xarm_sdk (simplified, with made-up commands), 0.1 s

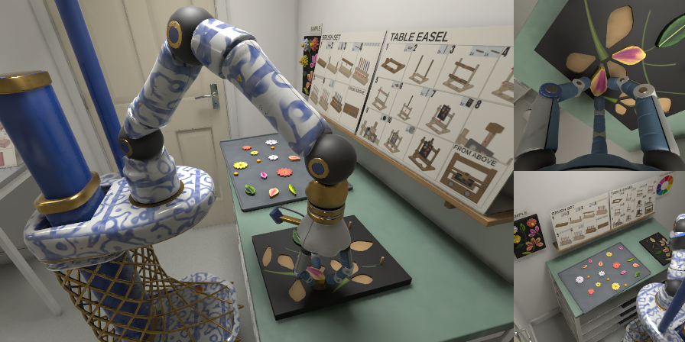R 422 -376 51, 0 -1 -100, 93 36 0, 27, tips 0 -23 147, 18 11 147, -17 10 146. Base. Camera 260 -673 470, 14 86 -49, 98 -20 -6
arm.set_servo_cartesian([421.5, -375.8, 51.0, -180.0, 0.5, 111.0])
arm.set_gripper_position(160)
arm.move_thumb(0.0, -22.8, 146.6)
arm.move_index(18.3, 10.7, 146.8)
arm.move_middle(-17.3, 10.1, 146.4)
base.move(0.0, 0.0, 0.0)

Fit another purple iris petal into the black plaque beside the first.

arm.set_servo_cartesian([421.3, -376.1, 49.4, -180.2, 0.4, 111.5])
arm.set_gripper_position(69)
arm.move_thumb(0.0, -19.5, 146.0)
arm.move_index(15.1, 7.0, 145.0)
arm.move_middle(-16.9, 9.8, 146.8)
base.move(0.0, -0.2, 0.0)
